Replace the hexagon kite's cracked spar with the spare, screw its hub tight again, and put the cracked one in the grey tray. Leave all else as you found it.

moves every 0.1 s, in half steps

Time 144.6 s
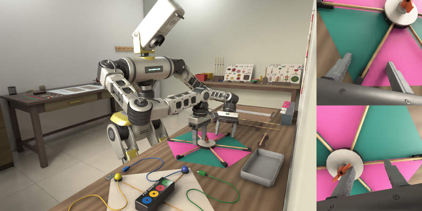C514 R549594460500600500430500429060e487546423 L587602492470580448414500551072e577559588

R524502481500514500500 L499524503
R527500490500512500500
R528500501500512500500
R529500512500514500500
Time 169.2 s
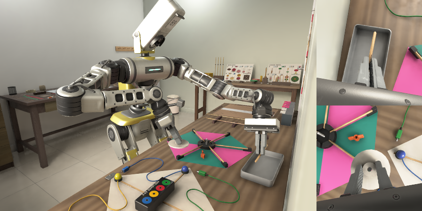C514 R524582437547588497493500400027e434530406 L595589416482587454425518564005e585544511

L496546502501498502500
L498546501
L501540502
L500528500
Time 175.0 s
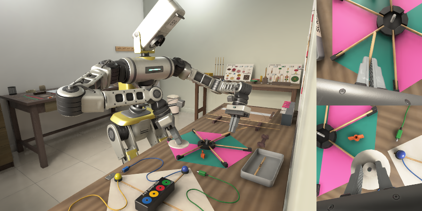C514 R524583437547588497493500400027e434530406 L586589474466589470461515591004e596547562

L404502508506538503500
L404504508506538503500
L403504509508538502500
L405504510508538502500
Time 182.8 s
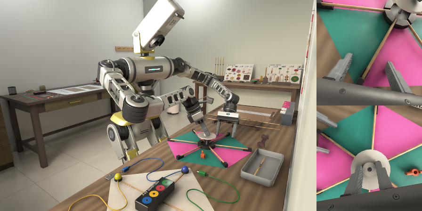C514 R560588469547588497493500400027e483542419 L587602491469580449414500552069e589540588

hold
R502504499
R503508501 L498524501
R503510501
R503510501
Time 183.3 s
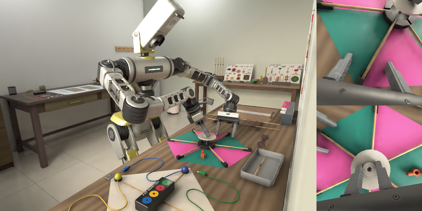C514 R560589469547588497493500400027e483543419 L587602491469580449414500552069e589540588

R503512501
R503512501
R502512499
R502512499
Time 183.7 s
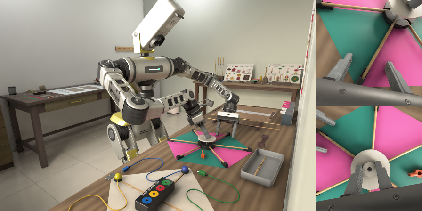C514 R560592469547588497493500400027e483544420 L587602491469580449414500552069e589540588

R502512499
R502512499
R502512499
R502512499
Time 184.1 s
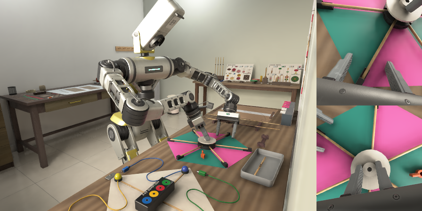C514 R560594469547588497493500400027e483545420 L587602491469580449414500552069e589540588

R502512499e499498498
R500512500
R502512499
R502512499
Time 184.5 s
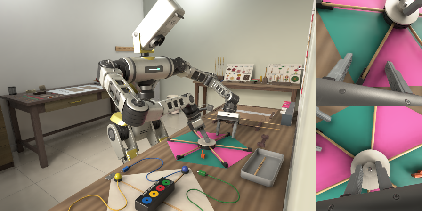C514 R560597469547588497493500400027e483546420 L587602491469580449414500552069e589540588

R502508499
hold
hold
R502502499
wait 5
R502502499500500500517
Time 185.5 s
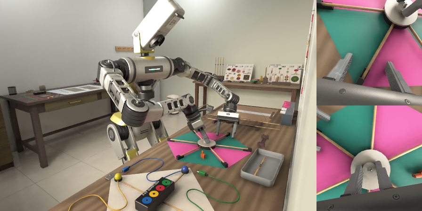C514 R560597469547588497493500400027e482546421 L587602491469580449414500552069e589540588

hold
hold
hold
R501496502501500502503
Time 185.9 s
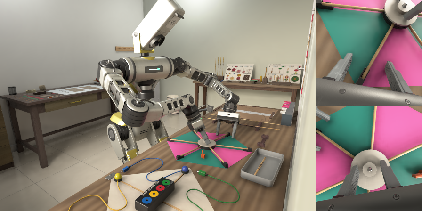C514 R560597469547588496493500400044e482546421 L587602491469580449414500552069e589540588

R501482502
R501470493500500504505
R495464478500500509500
R487472462501500520505
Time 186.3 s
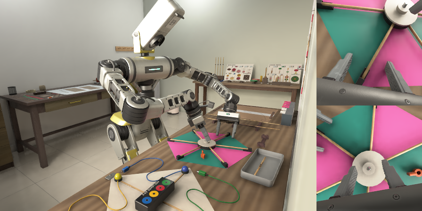C514 R559592467544590497493500400052e483543419 L587602491469580449414500552069e589540588

R480492445503500530500
R474508434504500537504
R472512431504500537500
R473510433503500535504
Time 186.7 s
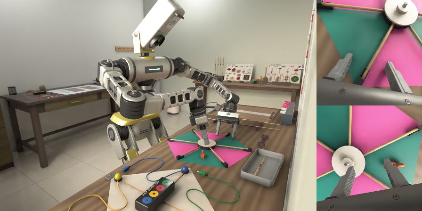C514 R554591455521598499493500400061e482537416 L587602491469580449414500552069e589540588

R476510438502500533500
R481508451501500527500
R488506468500500518500
R494504480501500511500
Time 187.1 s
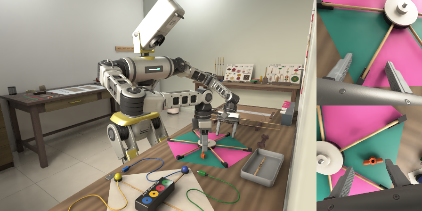C514 R549593444502600500493500400065e482535415 L587602491469580449414500552069e589540588

hold
hold
hold
R499512498498504501500
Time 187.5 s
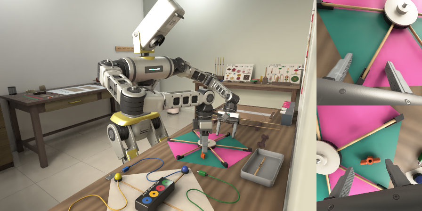C514 R549593443500600500493500400065e482534415 L587602491469580449414500552069e589540588

R499524498498506501500
R501534497
R501536497500502500500
R502532499
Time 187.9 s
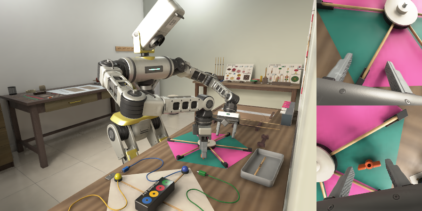C514 R549599443500600500490500400065e482537416 L587602491469580448414500552069e589540588

R502526499
R502516499
hold
hold
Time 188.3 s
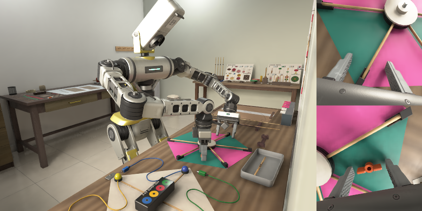C514 R549602443500600500490500400065e482539417 L587602491469580448414500552069e589540588

R502502499500500500474
hold
hold
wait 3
R500490500
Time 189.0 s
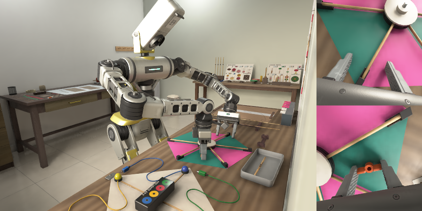C514 R549602443500600500490500400047e482539417 L587602491469580448414500552069e589540588

R501476502
R504456503
R506446506501496502500
R512452527501486502500
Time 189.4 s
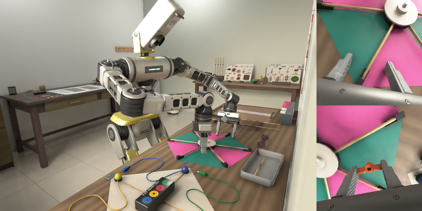C514 R549594443500600500491500400047e482535416 L587602491469580448414500552069e589540588

R523468551501476502500
R528484566500470500500
R528496569500468500500
R527502567500468500500
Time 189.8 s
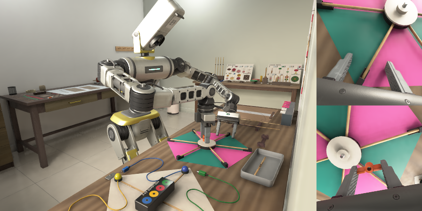C514 R554589456500600500512500401047e491533421 L587602491469580448414500552069e589540588

R527502563500470500500
R524504553500474500500
R520506542500480500500
R510512524502488499500
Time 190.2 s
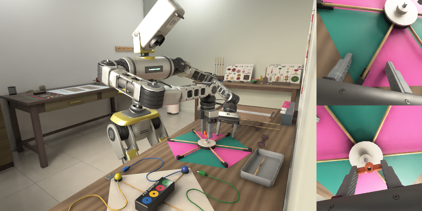C514 R558589468500600499531499405047e499533428 L587602491469580448414500552069e589540588

R505518509
R502514499
hold
hold
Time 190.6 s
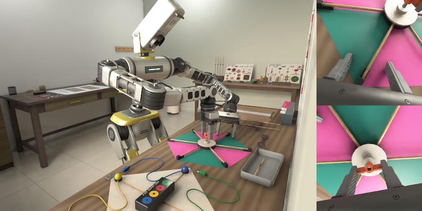C514 R559592469500600500533500405047e499534428 L587602491469580448414500552069e589540588

R500506500
R499508498
R501510497
R501510497
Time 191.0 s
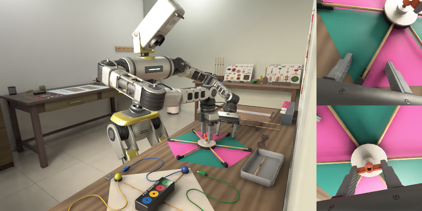C514 R558593469500600500532500405047e499534428 L587602491469580448414500552069e589540588

R502512499
R502510499
R502506499
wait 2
R502506499498522501500
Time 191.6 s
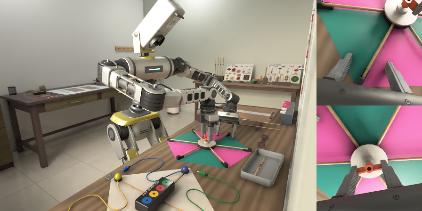C514 R558594469500600500532500405047e499535429 L587602491469580448414500552069e589540588

R502506499498546501500
R502506499500574500500
R502506499500594500500
R502506499499604503500
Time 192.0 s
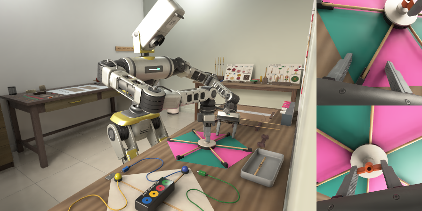C514 R559594469501600500493500400047e498537429 L587602491469580448414500552069e589540588

R502506499501608502500
R502506499500608500500
R502506499498608501500
R502506499500608500500
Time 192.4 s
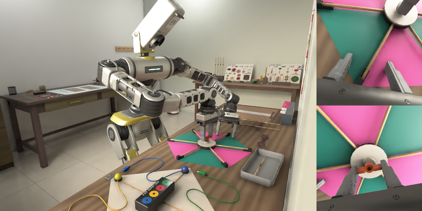C514 R559594469500600500419500442047e498541430 L587602491469580448414500552069e589540588

R502506499500604500500
R502506499500584500500
R502506499500562500500
R502506499500534500500
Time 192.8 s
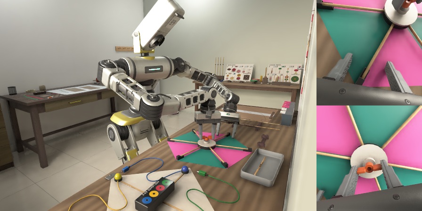C514 R559594469500600500400500499047e497544432 L587602491469580448414500552069e589540587

R502506499500514500513
hold
hold
hold
R501500502
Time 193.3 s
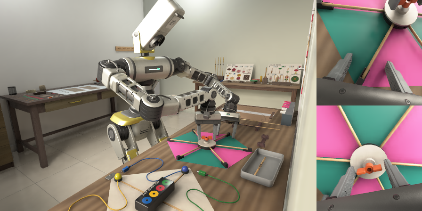C514 R559595469500600500400500505060e497545432 L587602491469580448414500552069e589540588

R500500521
R496498539
R486498533
R478498509501498502500
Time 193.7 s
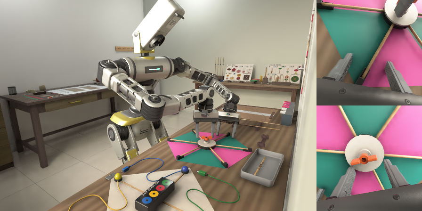C514 R557594475500600500400500505060e498546434 L587602491469580448414500552069e589540587

R484500483501492502500
R498502467501486502500
R504502461500482500500
R504502461498482501500
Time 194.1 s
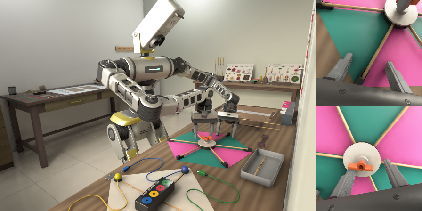C514 R555594470500600500400500496060e495545430 L587602491469580448414500552069e589540588

R502500461500482500500
R496502463500482500500
R486502469500482500500
R477502478498484501500
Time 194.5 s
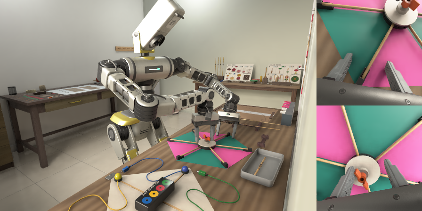C514 R554594462500600500402500482060e492543426 L587602491469580448414500552069e589540588

R472502485500484500500
R470502491501482502500
R474502502501482502500
R480500513498482501500
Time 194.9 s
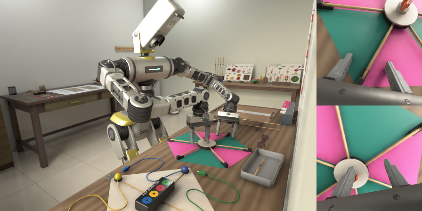C514 R548594461500600500405500470060e487543422 L587602491469580448414500552069e589540588

R486502521500482500500
R491502521501482502500
R493502524501482502500
R496500527500480500500
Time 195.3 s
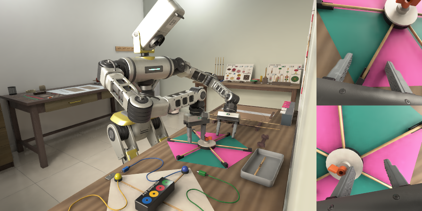C514 R545594465500600500409500458060e487543422 L587602491469580448414500552069e589540588

R507500526500480500500
R520502521501482502500
R529502516501482502500
R533502512500482500500
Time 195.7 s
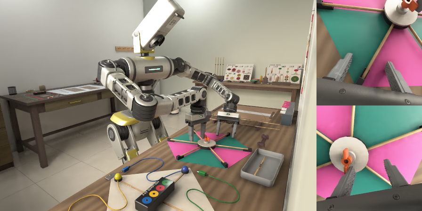C514 R547594469499600500415499447059e492543425 L587602491469580448414500552069e589540587

R535502502500482500500
R536502490500482500500
R532502479502482499500
R527500474502482499500
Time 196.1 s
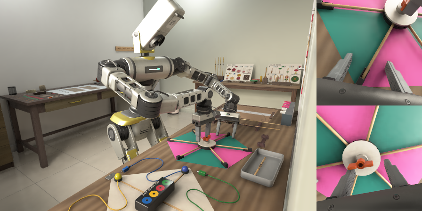C514 R554594469499600500423499436059e495541428 L587602491469580448414500552069e589540587

R525500471500484500500
R525502471500484500500
R516502466500482500500
R506502465500482500500
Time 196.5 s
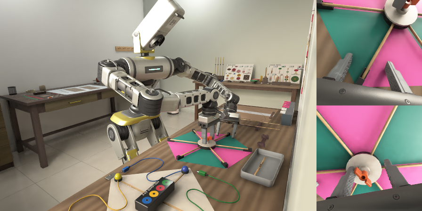C514 R559594462499600500434500425060e496538427 L587602491469580448414500552069e589540588

R495502464500484500500
R489502470500484500500
R479502477498482501500
R476502488498482501500
